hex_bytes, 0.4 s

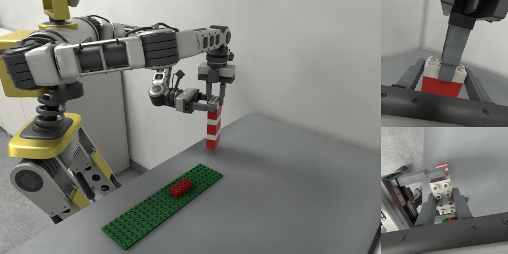R 86 376 923, 0 100 0, 94 0 -35, 31. L 86 386 924, 94 0 -34, -34 0 -94, 71. Base. Camera 570, 1 46 89, 100 -1 0

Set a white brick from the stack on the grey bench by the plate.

8088127FC800800800CFE70F8048018008008005A1800800800
